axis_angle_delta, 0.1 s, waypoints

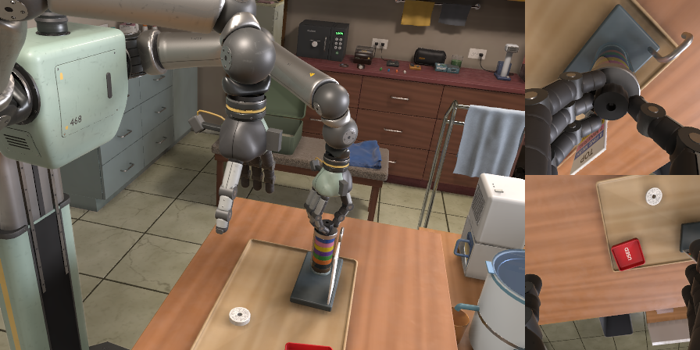R 588 -204 383, 0 0 -100, 0 100 0, 126, tips 0 -75 145, 23 74 147, 0 74 147, -23 74 147. L 676 146 167, 1 0 -100, 75 66 0, 26, tips 0 21 145, 23 -15 145, 0 -23 147, -23 -16 145. Base. Camera 830 -825 760, -29 85 -44, 94 35 6

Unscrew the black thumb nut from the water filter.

right position: -0.1 0.1 0.1; rotation: -0.52 -0.85 -0.04 0.1
left position: -0.3 0.2 0.0; rotation: 0.00 0.01 1.00 49.7; gripper: 1.2; thumb: 0.0 -0.7 -0.2; index: 0.0 -0.2 0.0; middle: 0.0 0.7 -0.2; ring: 0.0 -0.1 0.1
base: 0.0 0.0 0.0
